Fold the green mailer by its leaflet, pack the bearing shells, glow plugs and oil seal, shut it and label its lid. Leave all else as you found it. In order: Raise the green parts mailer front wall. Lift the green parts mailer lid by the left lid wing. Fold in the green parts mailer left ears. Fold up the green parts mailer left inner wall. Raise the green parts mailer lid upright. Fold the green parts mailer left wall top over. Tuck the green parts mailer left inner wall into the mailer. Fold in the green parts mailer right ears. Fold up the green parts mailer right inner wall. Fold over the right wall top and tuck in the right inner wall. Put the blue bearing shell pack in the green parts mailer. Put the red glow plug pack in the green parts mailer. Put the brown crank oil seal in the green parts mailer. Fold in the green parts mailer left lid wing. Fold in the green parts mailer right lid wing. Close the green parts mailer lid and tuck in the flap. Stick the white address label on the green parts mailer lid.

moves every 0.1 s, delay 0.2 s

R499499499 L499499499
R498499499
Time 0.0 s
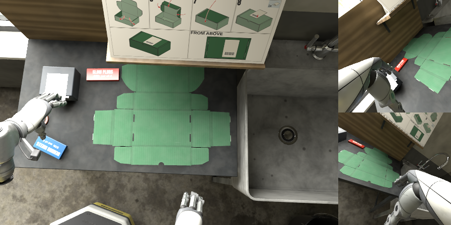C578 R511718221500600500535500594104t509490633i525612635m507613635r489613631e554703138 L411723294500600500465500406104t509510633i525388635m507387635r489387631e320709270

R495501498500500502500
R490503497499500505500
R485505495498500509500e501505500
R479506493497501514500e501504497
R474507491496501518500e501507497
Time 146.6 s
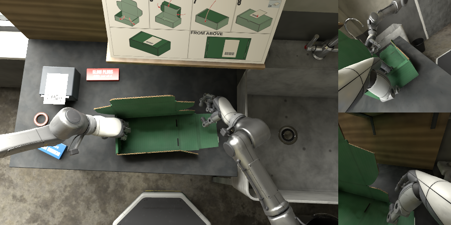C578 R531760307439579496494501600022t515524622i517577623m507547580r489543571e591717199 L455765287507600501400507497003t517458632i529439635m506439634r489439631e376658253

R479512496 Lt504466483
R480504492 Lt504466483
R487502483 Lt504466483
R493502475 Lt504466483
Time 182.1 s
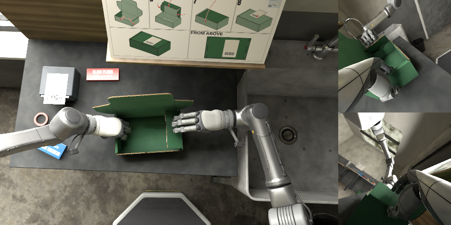C578 R512744289417556494444417497044t514521634i525579635m506582635r489579631e586713216 L455765287507600501400507497003t517458632i529439635m506439634r489439631e376658253

Lt504466483
R499500500500500499500 Lt504466483
R495499499501500494500t500501500 Lt504466483
R491499499501500488500t500502500 Lt504466482
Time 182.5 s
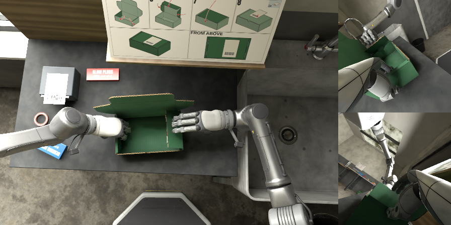C578 R512744289417556494444417497049t513518634i525582635m506583635r489583631e586713216 L455765287507600501400507497003t517458632i529439635m506439634r489439631e376658253

R491500499501500484500 Lt504466482
R493501499502500483500 Lt504466482
R494502499502500483500t500502500e513491507 Lt504466483
R495504499501500483500e511490509 Lt504466483
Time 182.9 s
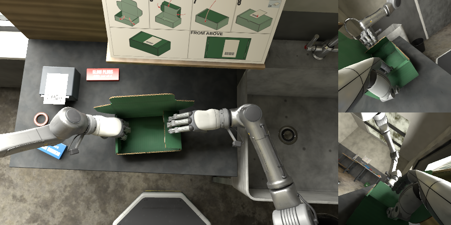C578 R509745289427568495432427496048t513518634i525582635m506583635r489583631e589712216 L456765287507600501400507497003t517458632i529439635m506439634r489439631e376658253

R494506499501500484500t500502500e508491510 Lt504466483
R494507499502500484500m501499500e504492510 Lt504466482
R495508499502500483500 Lt504466482
R495509499502500483500 Lt504466482
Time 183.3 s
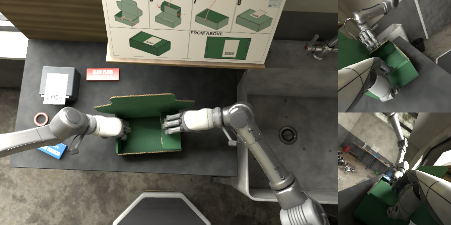C578 R508748289449586496414448495048t513519634i525583635m506583635r489583631e594708219 L456765287507600501400507497003t517458632i529439635m506439634r489439631e376658253

R494509499502500484500m500499500 Lt504466483
R495508499501500484500i500499500m500498500r500498500 Lt504466483
R496509499501500483500t500504500i500498500m499499500r500496500 Lt504466483
R496509499502500484500t501515498i499492499m499496499r500495500 Lt504466482
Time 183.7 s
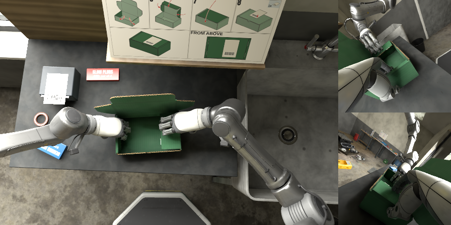C578 R507752289471596498404471494047t513519634i525583635m507582635r489583631e595705223 L456765287507600501400507497003t517458632i529439635m506439634r489439631e376658253

R498510499502500487500t501516497i499492499 Lt504466482
R500511499501500491500t501512498m500496500r500498500 Lt504466483
R501513499t500511498m500497500r500498500 Lt504466483
R501513499500500499500t500512498i500495499m500497500r500497500 Lt504466483
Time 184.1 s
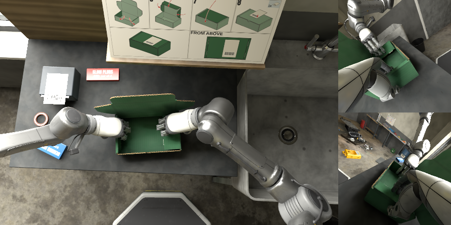C578 R507756289492600499400492494038t514524633i524577635m506579634r489578631e592703228 L456765287507600501400507497003t517458632i529439635m506439634r489439631e376658253

R501512499t500513497i500496499m500497499r500496500 Lt504466482
R502511499t500514497i500495499m500497499 Lt504466482
R502509500t500514497m500497499r500498500 Lt504466483
R501507500t499514497i500496500m500497500r500498500 Lt504466483
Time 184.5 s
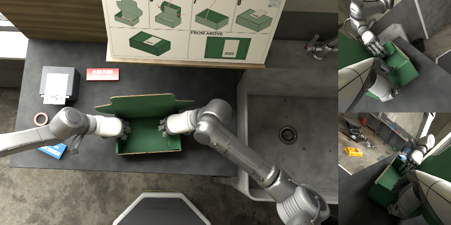C578 R508760289495600500400495494029t515528633i524572634m506575634r489574631e591704228 L456765287507600501400507497003t517458632i529439635m506439634r489439631e376658253

R501506500t499514497i500495499m500497500 Lt504466482
R502506500t499514497i500494499r500498500 Lt504466482
R502507500t499515496i499492498m500497499r500498500 Lt504466482
R502508500499500501500t498515496i499491498m500496499r500498500 Lt504466483
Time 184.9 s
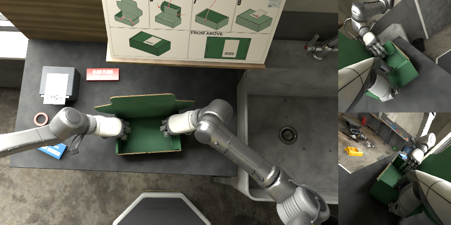C578 R509762289495600500400495494022t516533632i525570634m506572634r489572631e591704227 L456765287507600501400507497003t517458632i529439635m506439634r489439631e376658253

R502508500t498516495i499490498m500495499r500498500 Lt504466483
R502508500500499501500t498516495i499490498 Lt504466483
R503508500t498517495i499490498m500496499r500498500 Lt504466482
R503508500500500501500t497517494i499490497m500496499 Lt504466482
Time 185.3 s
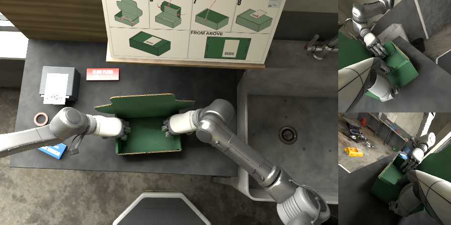C578 R510763289494600499400494494015t516536632i525567633m506569633r489569631e591704227 L456765287507600501400507497003t517458632i529439635m506439634r489439631e376658253

Rt497517495i499489497m500495499r500498500 Lt504466482
Rt497517494i498488496m500495499r500498500 Lt504466483
Rt496517494i498488496m500495498r500498500 Lt504466483
Rt496519493i498487496m500494498r500498500 Lt504466482
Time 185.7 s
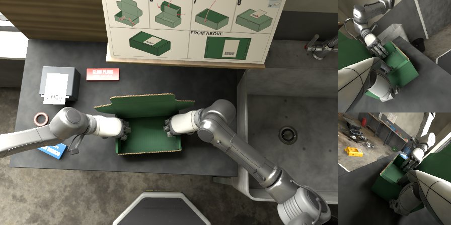C578 R511764289493600500400493493009t517541631i525565633m506566633r489567631e592704227 L456765287507600501400507497003t517458632i529439635m506439634r489439631e376658253

Rt496520493i499487496 Lt504466482
Rt496521492i499486495m500494498 Lt504466482
Rt496522491i498485495m500493498r500498500 Lt504466483
Rt496523490 Lt504466483
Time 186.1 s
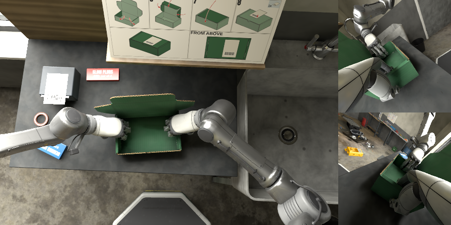C578 R511764289493600500400493493007t517541631i524564634m507565633r489566632e592704227 L456765287507600501400507497003t517458632i529439635m506439634r489439631e376658253

Rt496523490i497485494m499493497 Lt504466483
Rt496524490i498485494m499493497 Lt504466482
Rt496525489i498484493 Lt504466482
Rt496526488m500493496 Lt504466482
